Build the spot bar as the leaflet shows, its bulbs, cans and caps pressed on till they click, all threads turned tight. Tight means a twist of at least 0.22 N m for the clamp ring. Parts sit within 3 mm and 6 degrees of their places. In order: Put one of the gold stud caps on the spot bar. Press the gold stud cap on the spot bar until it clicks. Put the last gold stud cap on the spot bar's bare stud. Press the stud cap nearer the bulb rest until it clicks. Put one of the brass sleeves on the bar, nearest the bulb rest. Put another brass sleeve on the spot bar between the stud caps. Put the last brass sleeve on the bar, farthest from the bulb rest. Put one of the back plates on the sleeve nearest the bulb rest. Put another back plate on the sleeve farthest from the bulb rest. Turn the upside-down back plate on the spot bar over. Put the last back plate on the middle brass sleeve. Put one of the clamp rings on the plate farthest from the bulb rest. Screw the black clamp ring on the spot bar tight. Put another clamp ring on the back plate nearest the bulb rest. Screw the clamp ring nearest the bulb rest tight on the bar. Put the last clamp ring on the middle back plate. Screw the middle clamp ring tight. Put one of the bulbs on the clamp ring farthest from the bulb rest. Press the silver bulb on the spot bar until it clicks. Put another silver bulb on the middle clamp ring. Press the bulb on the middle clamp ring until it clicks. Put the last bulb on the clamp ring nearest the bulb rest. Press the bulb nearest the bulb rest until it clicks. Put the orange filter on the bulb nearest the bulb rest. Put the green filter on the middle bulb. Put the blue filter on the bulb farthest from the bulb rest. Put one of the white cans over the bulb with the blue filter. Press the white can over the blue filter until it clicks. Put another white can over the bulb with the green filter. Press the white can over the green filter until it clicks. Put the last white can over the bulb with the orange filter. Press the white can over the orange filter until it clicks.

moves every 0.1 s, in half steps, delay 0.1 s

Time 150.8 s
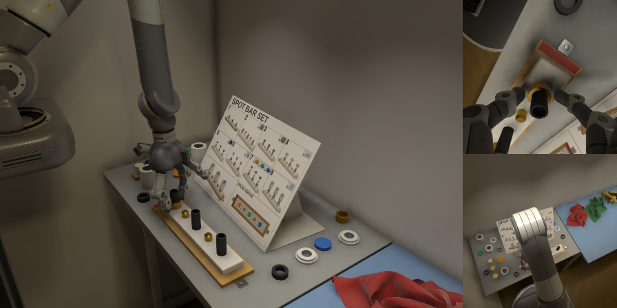C526 R455652485506600496543501590044t500465675i530624658m500533678r470624657e438485488

R500474500
R500448500
R498428501
R491422511
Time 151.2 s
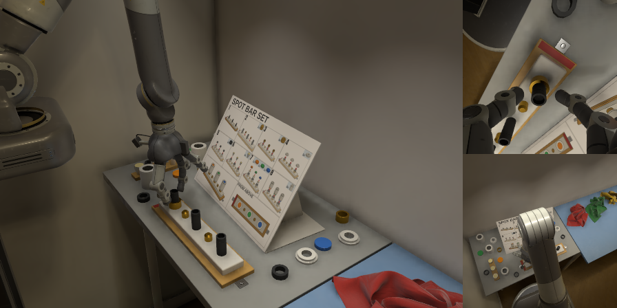C526 R455644485506600496543500590048t500463676i530624657m500534678r470624657e435479482

R480432525500502500500
R464454550498506501500
R446478572498508501500
R439492591499510498500e460498549
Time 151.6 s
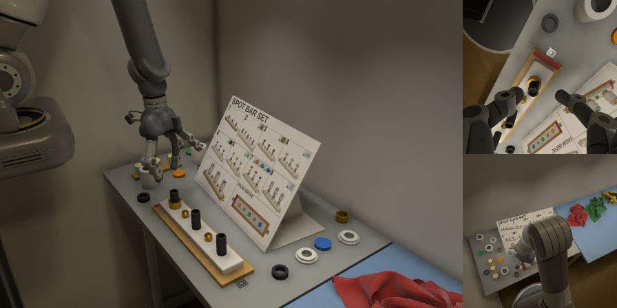C526 R449631493507600496546501589048t500463676i530624657m500534678r470624657e423469472

R437498599499510498500
R450502600499510498500
R466502599499512498500
R489500593499510498500
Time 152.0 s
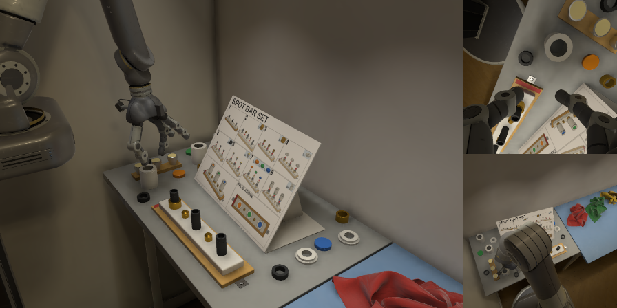C526 R437630515508599494553501585048t500463676i530624657m500534678r470624657e415470485

R511500586500510500500
R535500579500510500500
R559502573499510498500
R580510568501512498500
